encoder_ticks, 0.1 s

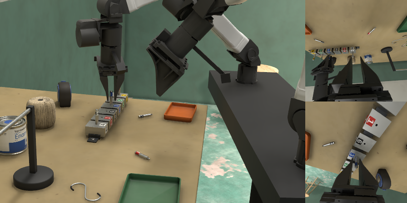R joints 24 50 59 74 100 103, 488 -98 58, 3 -17 -99, 98 18 0, 18. L joints 40 -2 120 28 109 26, 359 98 143, 62 -9 -78, 14 99 0, 24. Camera 418 1121 461, -4 -95 -32, -100 2 4
2316,2617,2717,2886,3180,3224,18,2505,2020,3412,2366,3292,2342,24

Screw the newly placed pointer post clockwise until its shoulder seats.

2316,2617,2716,2844,3183,2969,22,2505,2020,3412,2366,3292,2342,24
